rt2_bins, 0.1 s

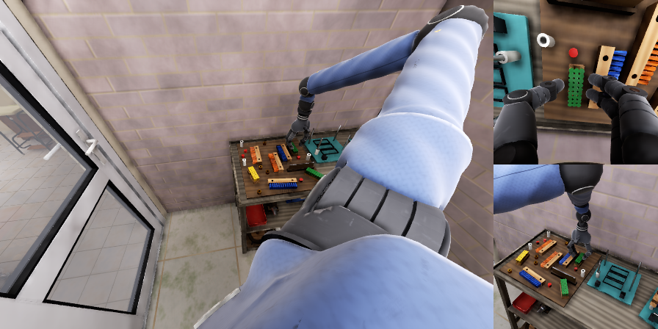R 463 -881 90, -1 0 -100, 56 83 0, 41, tips 0 -33 176, 15 32 178, -15 31 177. Base. Head -46 44. Camera 110 -70 734, 49 -51 -71, -72 -69 0

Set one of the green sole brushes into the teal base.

0 128 128 123 128 128 128 186 128 128 128 128 128 128 128 128 128 128 128 128 128 128
